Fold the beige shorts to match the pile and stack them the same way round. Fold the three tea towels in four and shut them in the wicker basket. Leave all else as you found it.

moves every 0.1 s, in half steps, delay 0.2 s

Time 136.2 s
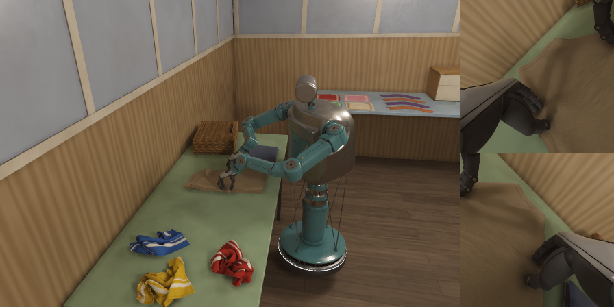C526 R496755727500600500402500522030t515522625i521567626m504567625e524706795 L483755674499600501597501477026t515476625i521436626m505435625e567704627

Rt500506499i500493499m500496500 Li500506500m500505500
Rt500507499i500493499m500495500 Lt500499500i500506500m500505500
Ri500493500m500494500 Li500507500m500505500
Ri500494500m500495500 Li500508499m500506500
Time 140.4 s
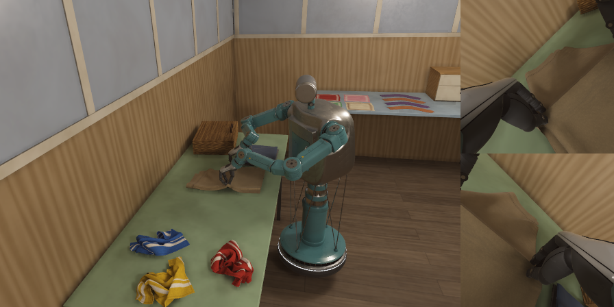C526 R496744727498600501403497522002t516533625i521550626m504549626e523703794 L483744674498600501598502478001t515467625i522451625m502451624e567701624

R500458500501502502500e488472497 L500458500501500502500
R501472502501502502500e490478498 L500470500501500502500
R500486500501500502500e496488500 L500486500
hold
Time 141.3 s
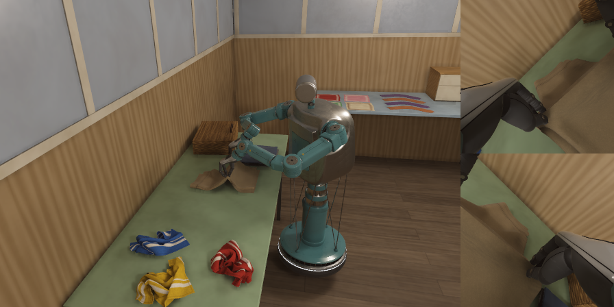C526 R496734727495600502403495523002t515533625i521550626m504550626e520696793 L484733674496600501597505478001t515467625i522451625m502451624e566696622

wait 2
R500486500e494484501 L500486500501500502500
R502468499500500504500e487464500 L500468500502500504500
R503448501501500506500e484446499 L502448499501500506500
R503436501501500506500e484436499 L502438499502500508500
R500430500502500508500e485428496 L502430499502500508500
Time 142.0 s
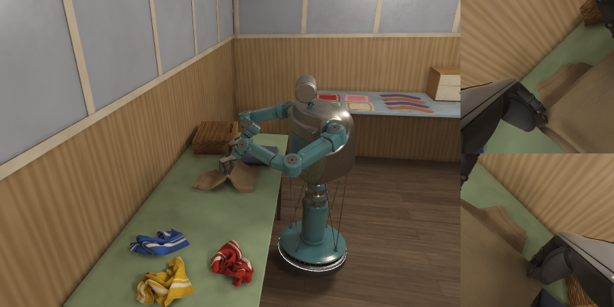C526 R496729727493600502403493522002t515533625i521550626m504550626e518693793 L483729674494600502597506478001t515467625i522451625m502451624e566695622

R502432499502500508500e488426494 L502432499502500508500
R502432499503500505500e493424495 L502430499502500508500
R503430501503500505500e497422495 L502430499502500508500
R503430501502500508500e501424502 L500430500502500508500
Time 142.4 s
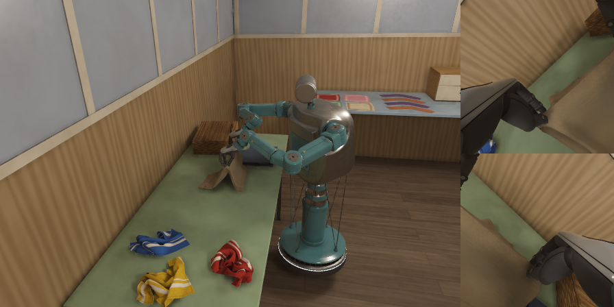C526 R496715727487599503403487522002t515533625i521550626m504550626e515678792 L484715674487599503597513478001t515467625i522451625m502451624e565690619

R502430504502500508500e507424501 L501432502502500508500
R504432509502500508500e513426509 L504434509502500508500
R506434517502500508500e519428516 L506434517502500508500
R508440531502500508500e529434528 L509440529502500508500
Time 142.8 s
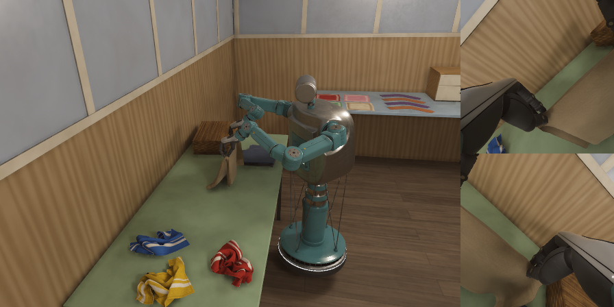C526 R496700727482598504404481522002t515533625i521550626m504550626e516662792 L484700674482598504596519478001t515467625i522451625m502451624e565684618

R511446541503500507500e535438541 L511446541502500508500e487472515
R514450547503500505500e540446547 L512450548502500508500
R514450549501500506500e547450551 L513452549502500508500
R513454551502500508500e549460552 L515456550501502506500
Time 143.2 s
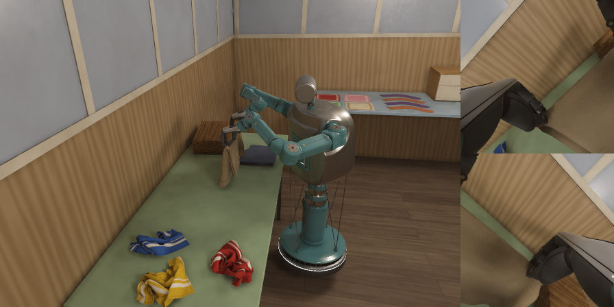C526 R498687734476597505405476522002t515533625i521550626m504550626e521648797 L485687681476597505594525479001t515467625i522451625m502451624e562678620

R512456548503500507500e548466550 L512456548501500506500
R510464540503500505500e539480539 L510462540503500505500
R509474529 L508472530503500505500
R505486515501500502500 L504488513
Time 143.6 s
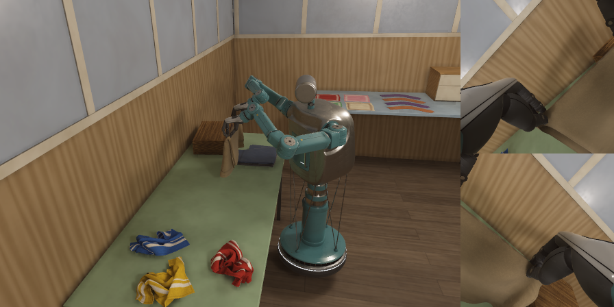C526 R500678745471596506407470521002t515533625i521550626m504550626e531639808 L488678691471596506593530479001t515467625i522451625m502451624e559672626

R500494504 L502496504
hold
hold
hold
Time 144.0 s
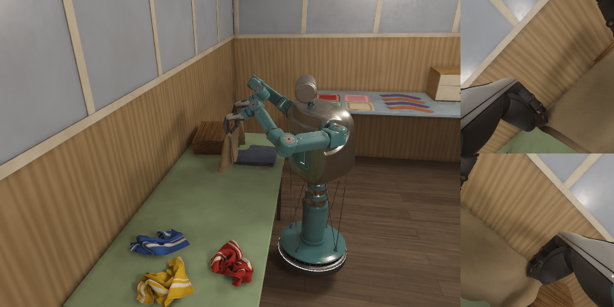C526 R501675748470595507407469521002t515533625i521550626m504550626e535638812 L488675694470595507593531479001t515467625i522451625m502451624e559670629

R499500498 L499500498
R497500495 L497500495 B499500499
R494500492 L497500490 B498500497
R492498488500498500500 L498498487500498500500 B497500495
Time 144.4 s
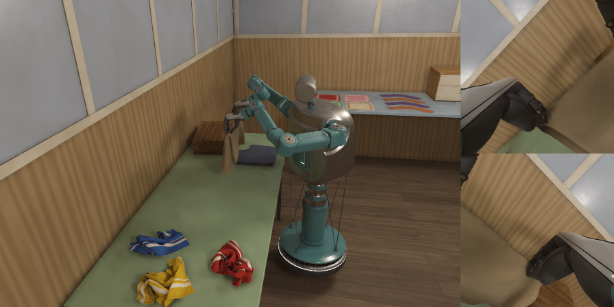C526 R501675747470595507407469521002t515533625i521550626m504550626e534638812 L488675694470595507593531479001t515467625i522451625m502451624e559670628

R490498485500496500500 L497498484500496500500 B496500493
R489498481 L494500478 B496499492
R488500479500496500500 L492500475500496500500 B495499491
R485500474500496500500 L491500473500494500500 B494499490
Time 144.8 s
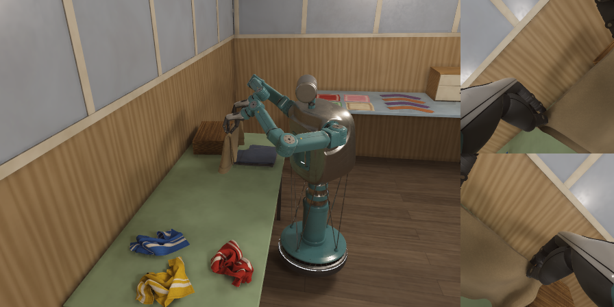C526 R501675747470595507407469521002t515533625i521550626m504550626e536638812 L489675694470595507593531479001t515467625i522451625m502451624e559670629

R483498470500494500500 L492498470498494501500 B492499488
R482498467501494502500 L492498464498494501500 B492499487
R479500466499494503500 L490500460500494500500 B491499485
R475500461498494501500 L488500457500494500500 B490499484
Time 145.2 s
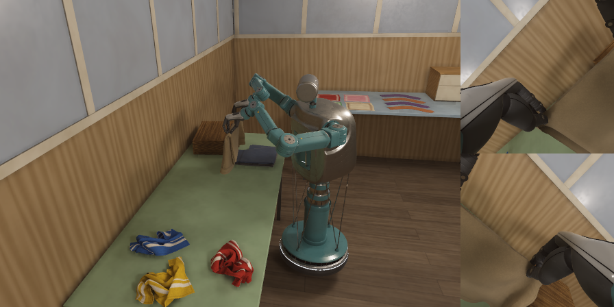C526 R501675747470595507407470521002t515533625i521550626m504550626e539636812 L488675694470595507593531479001t515467625i522451625m502451624e559671630

R476498458500492500500 L490500456500494500500 B490499483
R477498456500492500500 L489498454500492500500 B490498482
R473498453500492500500e486490467 L487500449500492500500 B489498481
R470500452500490500500e485492465 L486500447500492500500 B488499481
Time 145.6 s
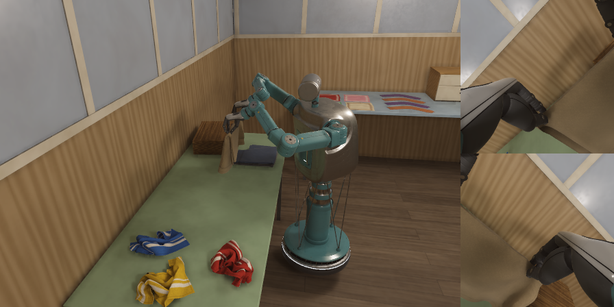C526 R501675747470595507407469521002t515533625i521550626m504550626e543636812 L489675694470595507593531479001t515467625i522451625m502451624e561671631

R471498449500490500500e483496464 L487498446500492500500 B487499480
R470498448498492501500e481498460 L486498443500490500500 B487498479
R466500448499492503500e482496458 L483498442498490501500 B487498478
R465500446501490502500 L483498442499490503500 B486498477
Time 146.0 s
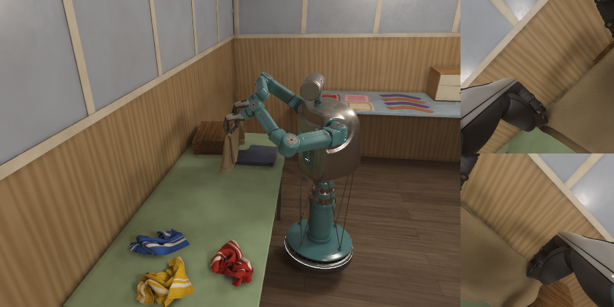C526 R501675747471595507407470521002t515533625i521550626m504550626e550634811 L489675694470595507593531479001t515467625i522451625m502451624e562672632

R466498443500490500500 L486498438501490502500 B486498477
R468498442498490501500 L486500438500490500500 B486498477
R466500443498490501500 L484500439500490500500 B486499476
R465500441500488500500 L483500437500490500500e513496472 B485499476
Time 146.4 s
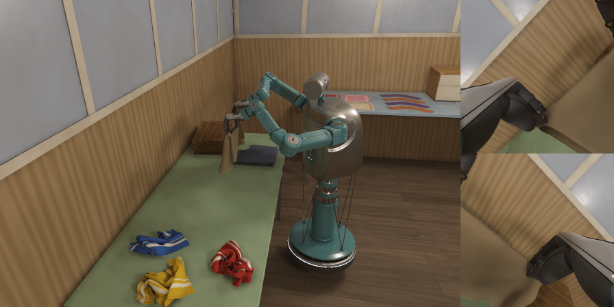C526 R501675747471595507407470522002t515533625i521550626m504550626e557634810 L489675694469595507593531479000t515467625i522451625m502451624e564673634

R467498440501488502500 L484498434500490500500e513494472 B485498476
R467498440499490503500 L485498436498490501500e512496474 B486498476
R464500444498490501500 L485500441498490501500 B486498477
R464500444500490500500 L483500437500490500500 B486498477
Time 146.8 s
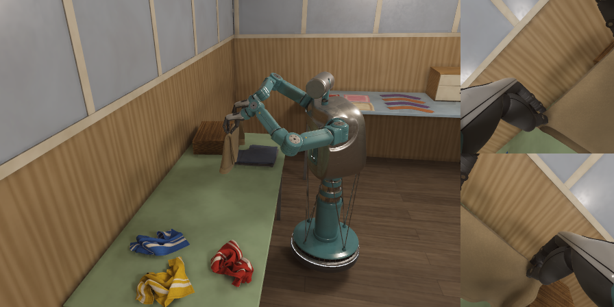C526 R501675747470595507407469521002t516533625i521550626m504550626e565636807 L489675694470595507593531479000t515467625i522451625m502451624e566672635

R468498442501490502500 L484498439500490500500 B486498477
R469498444499490503500e488504448 L485498441500490500500 B486498477
R468500447498490501500 L485500441500490500500 B487498478
R469498448500490500500 L486500443500490500500 B487499479
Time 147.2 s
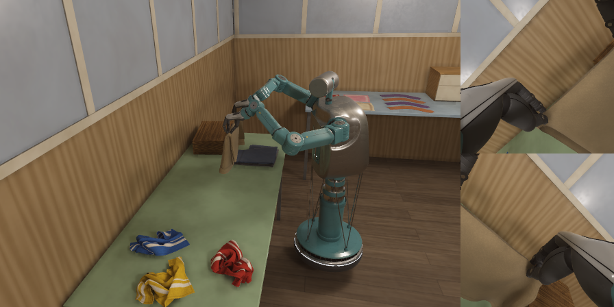C526 R501675747470595507407469521002t515533625i521550626m504550626e573638804 L489675694470595507593531479000t515467625i522451625m502451624e568673638

R469500448500492500500 L485500445500492500500 B487499480
R472498451501492502500 L487500449501492502500 B488498480
R473498453499492503500 L487498451501492502500 B489498481
R473500458499492503500 L487498455498492501500 B489499482
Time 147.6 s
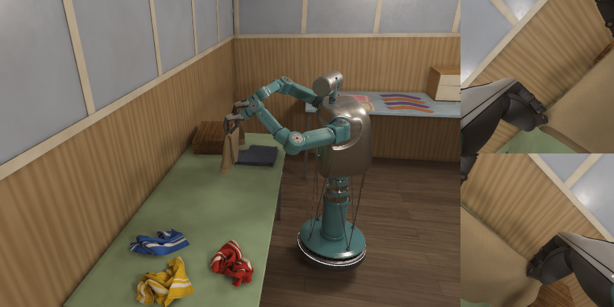C526 R501675747471595507407470521002t515533625i521550626m504550626e581640799 L489675694470595507593531479000t515467625i522451625m502451624e570673640

R476500458500492500500 L489498454498492501500 B490499483
R478498459500492500500 L490498456500494500500e509494482 B491499484
R478498464 L491500462500494500500e509494482 B491499486
R480500467501494502500 L490500465500494500500 B492499487
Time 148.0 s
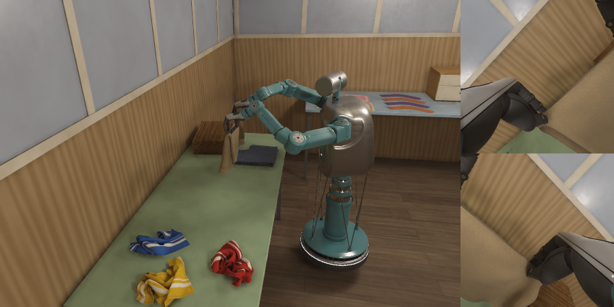C526 R501675747471595507407470521002t515533625i521550626m504550626e588643793 L489675694469595507593531479000t515467625i522451625m502451624e572673642

R483500470501494502500 L492500469500494500500 B493499488
R484498476 L491498473 B493499489
R485500478500496500500 L493498477500496500500 B494499491
R489498481 L497498479 B495499492
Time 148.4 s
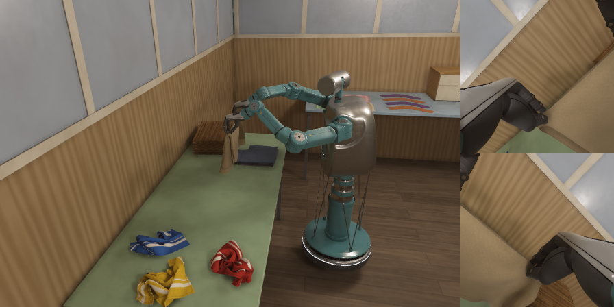C526 R501675747470595507407469521002t515533625i521550626m504550626e593646787 L489675694470595507593531479000t515467625i522451625m502451624e573673643

R490498485 L496500482500496500500 B497499494
R493500490498498501500 L497500488 B498500495
R495500494 L498498492 B498500497
R498498496501498502500 L499498494
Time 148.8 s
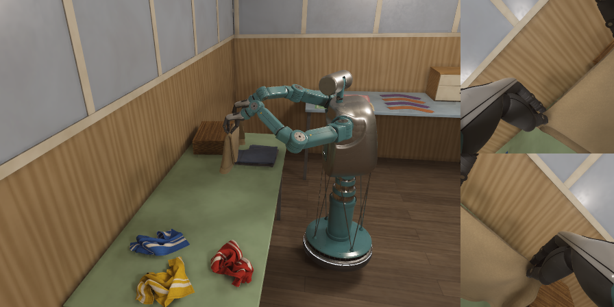C526 R501675747470595507407470522002t515533625i521550626m504550626e597649781 L489675694470595507593531479000t515467625i522451625m502451624e574673644

R501498497
hold
R498500501
hold
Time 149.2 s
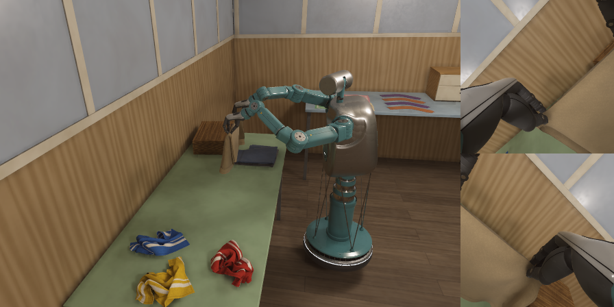C526 R501675747470595507407469521002t516533625i521550626m504550626e598649780 L489675694470595507593531479000t515467625i522451625m502451624e574673644

hold
hold
hold
hold
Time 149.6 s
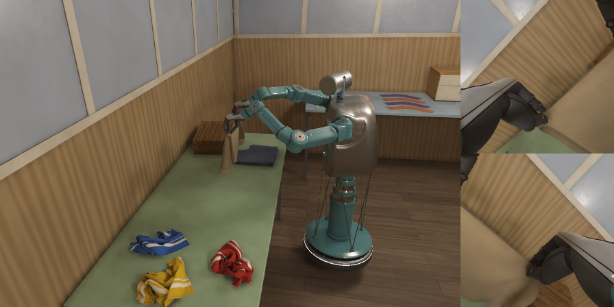C526 R501675747470595507407469521002t516533625i521550626m504550626e598649780 L489675694470595507593531479000t515467625i522451625m502451624e574673644

hold
hold
hold
hold
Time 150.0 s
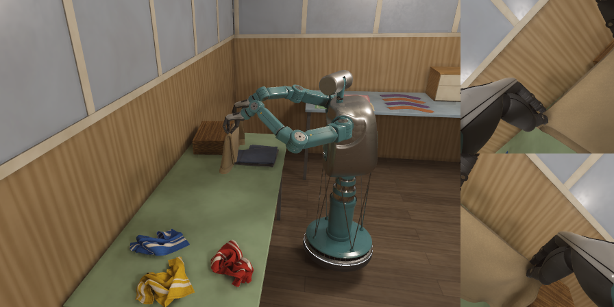C526 R501675747470595507407469521002t516533625i521550626m504550626e598649780 L489675694470595507593531479000t515467625i522451625m502451624e574673644

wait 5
R502500514501500502500 L502500514501500502500
R506500531503500505500e493498559 L506500531501500506500
R509500551502500508500e492500586 L511500550502500508500
R512502563501500511500e497506595 L512502561503500510500e494506512
R514500566503500510500e503506594 L512502567503500512500e492506524
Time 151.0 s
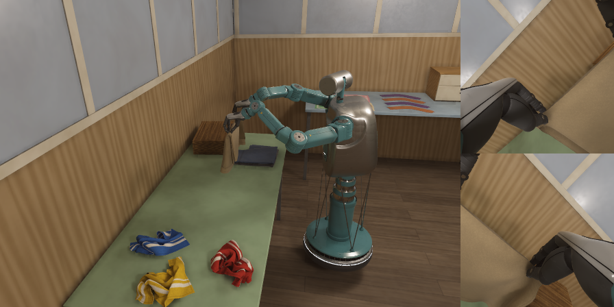C526 R501675750468594508408467520002t516533625i521550626m504550626e597649786 L489675697468595508592533479000t515467625i522451625m502451624e574673645

R514500566503500510500e509504584 L514500566502500513500
R514500566503500510500e512502576 L515500568501500511500
R512504567503500510500e518502574 L512502567503500510500
R511502570503500512500e521502572 L511502568503500512500
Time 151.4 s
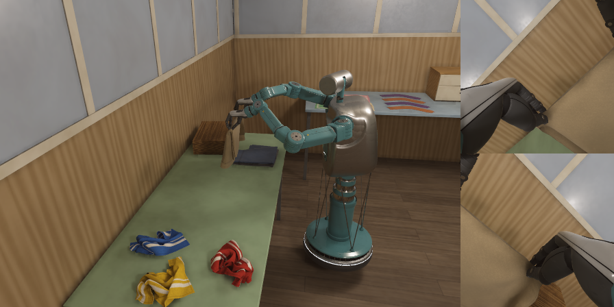C526 R504676766460591509411459520002t516534625i521550626m504550626e597650805 L492676712460591509589541480000t515467625i522451625m502451624e572675649

R513500569503500512500e524502568 L512502567503500512500
R514502566503500510500 L515504568502500513500
R512500567503500510500 L512502567502500513500
R512500567503500512500 L512500567503500512500
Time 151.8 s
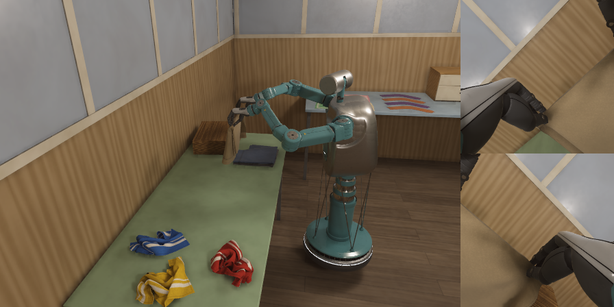C526 R506676780452587511415451519002t516534625i521550626m504550626e602651821 L494676727453587511585548481000t515467625i522451625m502451624e570677657

R512502567503500512500 L514500566503500512500
R512502567503502510500e531510552 L514502566502500513500
R512502567501502511500e535506550 L512502567502500513500
R512500567502500513500 L512502567503500510500
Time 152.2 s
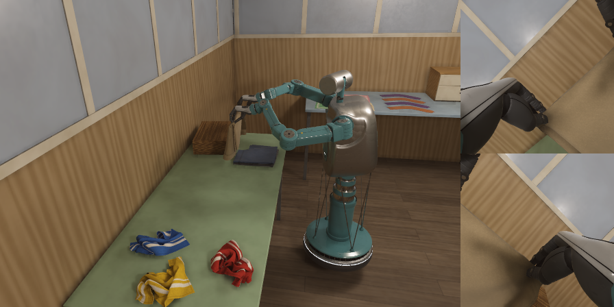C526 R508676795445583513419444518002t516534625i521551626m504550626e607653834 L496676741445583512581556482000t515466625i522451625m502451624e568679667

R513502565503500512500 L513500565503502510500
R511502555503500507500 L510502553503500510500
R507500539503500505500 L507502537502500508500
R505500520 L504500518
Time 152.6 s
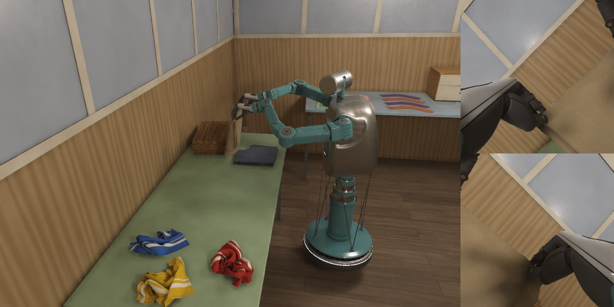C526 R510677809439578514424437517001t516534625i521551626m504550627e615656844 L498677756439578514576562482000t515466625i522451625m502451624e567680677

L503498505
hold
hold
hold
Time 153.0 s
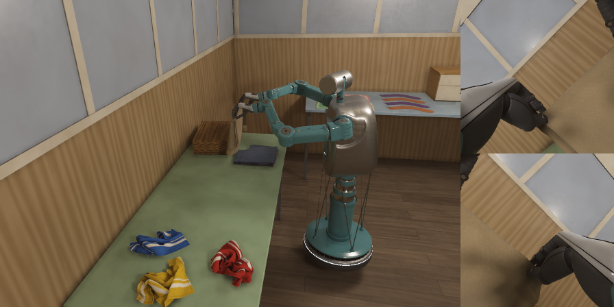C526 R511677813438577515425436517001t516534625i521551626m504550627e617657847 L499677759437577514575564483000t515466625i522451625m502451624e568681682

R500498500 L500500500
Le498492496
hold
R501498502
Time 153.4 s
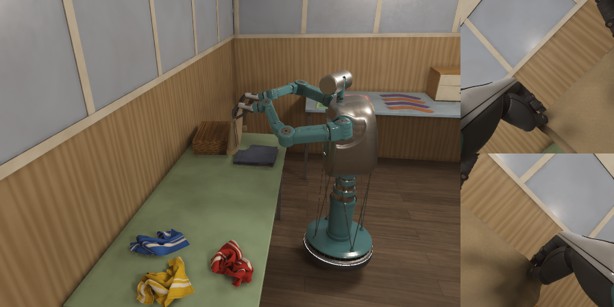C526 R511677813438577515425436517001t516534625i521551626m504550627e617657847 L499677759437577514575564483000t515466625i522451625m502451624e568681682

hold
hold
hold
hold
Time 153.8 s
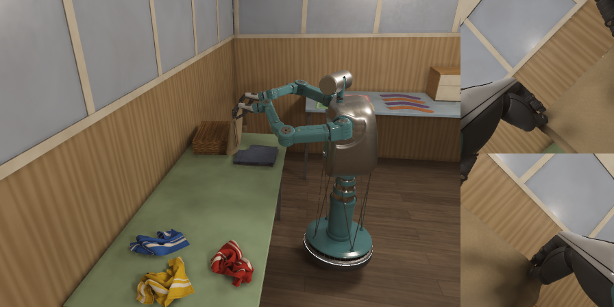C526 R511677813438577515425436517001t516534625i521551626m504550627e617657847 L499677759437577514575564483000t515466625i522451625m502451624e567680681

hold
hold
hold
hold
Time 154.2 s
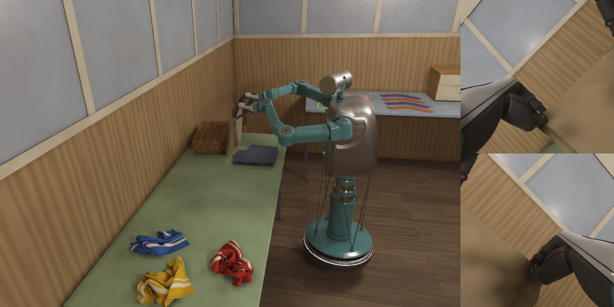C526 R511677813438577515425436517001t516534625i521551626m504550627e617657847 L499677759437577514575564483000t515466625i522451625m502451624e567680681

hold
hold
hold
hold
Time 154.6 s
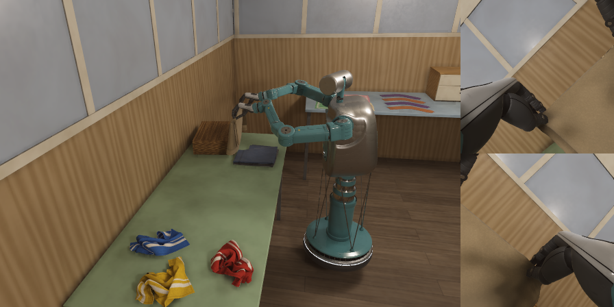C526 R511677813438577515425436517001t516534625i521551626m504550627e617657847 L499677759437577514575564483000t515466625i522451625m502451624e567680681

hold
R508508498500500504500 L506508499501500502500
R514520498501500506500 L514520498501500506500
R521534497502500508500e511518514 L522534496502500508500
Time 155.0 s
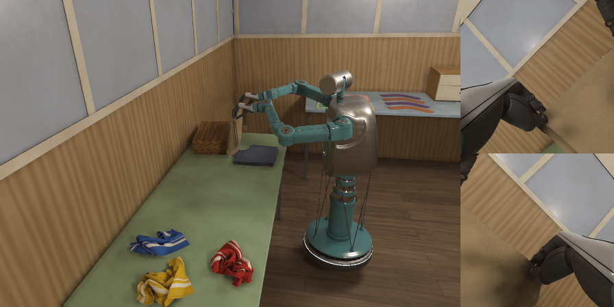C526 R511677813437577515425436517001t516534625i521551626m504550627e617657847 L499677759437576514575564483000t515466625i522451625m502451624e567680681

R526542494503500510500 L526542494503500510500
R530548492502500513500 L528546493503500510500
R531548494501500511500 L531546494503500510500
R532546493503500510500 L532546493503498510500
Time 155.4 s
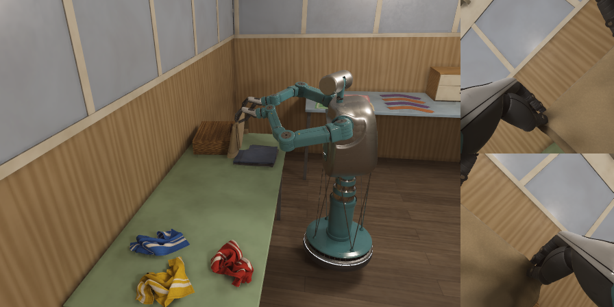C526 R516684812433572515430431516001t516534625i521551626m504550627e619662850 L503684758433572516570569484000t515466625i522451625m502451624e568686678

R532544493502500508500 L532546493502498508500
R531546492502500508500e511526508 L531546492502500508500e509530482
R532544493502500508500 L531546492502500508500
R533542491502500508500 L533542491502500508500
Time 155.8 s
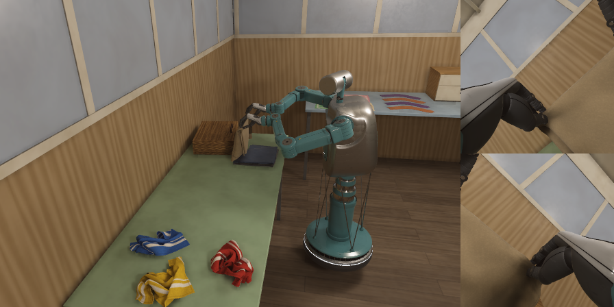C526 R522694810428567516435426516001t516534625i521551626m504550627e622670853 L510694757428567516566574486000t515466625i522451625m502451624e570695675

R536540492502500508500 L536540492501500506500
R538540491503500505500 L538540491501500506500t505460480
R540538492503500505500 L540538490501500506500
R540538490501500506500e509522505 L540538490501500506500e514524487
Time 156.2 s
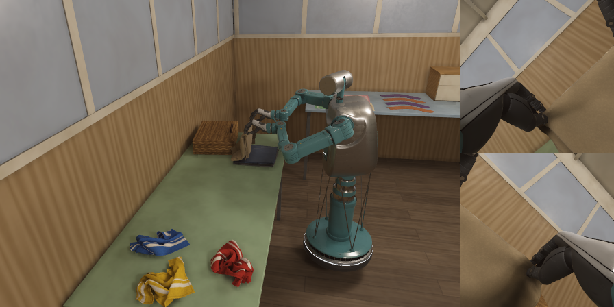C526 R530703809424563517439422514001t516534625i521551626m504550627e624676855 L517703755424563517562578486000t515466625i522451625m502451624e573701671

R540536490501500506500 L538536491501500506500e513522489
R531530492502500504500 L531530492e512520492
R522522496502500504500 L524522495502500504500e509514496
R513512498 L512512497e505508497
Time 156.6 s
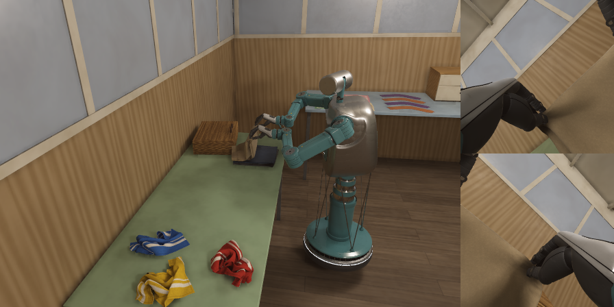C526 R538711807421559517442419514001t516534625i521551626m504550627e626681856 L526711753422560518558580487000t515466625i522451625m502451624e576707668

hold
hold
hold
hold
hold
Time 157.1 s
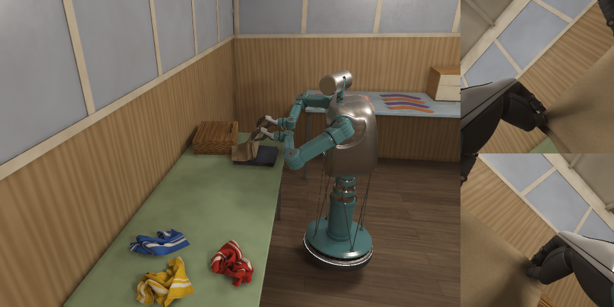C526 R540713806421558518443419513001t516534625i521551626m504550627e627683856 L528713753421559518557581487000t515466625i522451625m502451624e577709667

R500502500
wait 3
R508508498 L508508498
R518516496501500502500 L518516496499500503500
R528526493 L530526492
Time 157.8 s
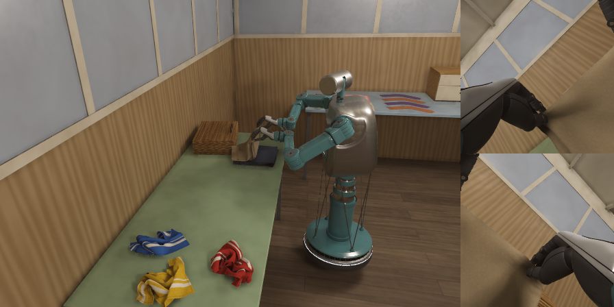C526 R540713806421558518443419513001t516534625i521551626m504550627e627683856 L528713753421559518557581487000t515466625i522451625m502451624e577709667

R534532493502500504500 L536534492500498504500
R539536493503500505500 L540538490501498506500
R540538492 L540538492e517522494
R540538490502500504500 L540538490500500504500e516520492
